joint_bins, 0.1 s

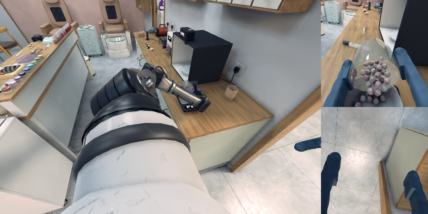R joints 102 3 -78 94 -77 101 -86, 372 58 356, 0 0 -100, 0 100 0, 100. L joints 36 64 -69 81 -6 -98 -35, 427 691 102, 7 99 -12, 93 -2 37, 62. Torso joints 289. Camera 62 79 582, 20 69 -70, 96 -27 0

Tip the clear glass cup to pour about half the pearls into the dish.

128 128 128 128 128 128 128 255 128 128 128 128 128 128 128 128 128
